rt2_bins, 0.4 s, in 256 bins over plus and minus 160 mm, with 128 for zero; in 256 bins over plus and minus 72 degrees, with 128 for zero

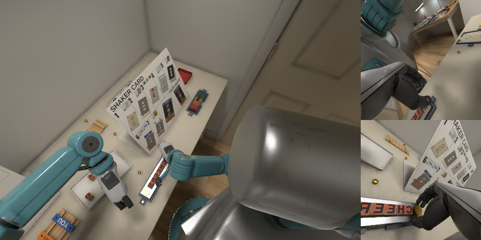R 391 33 844, 4 -6 -100, 99 -12 5, 33, tips 15 22 124, 24 70 125, 6 70 125. L 325 243 943, -5 3 -100, 98 18 -4, 34, tips 15 -22 124, 24 -71 125, 6 -71 125. Base. Camera 167 146 1528, 43 -33 -84, -55 -83 4

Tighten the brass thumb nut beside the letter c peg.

0 129 127 137 128 128 127 167 128 128 128 128 128 128 128 128 128 128 128 128 128 128 128 165 128 128 128 128 128 128 128 128 128 128 128 128
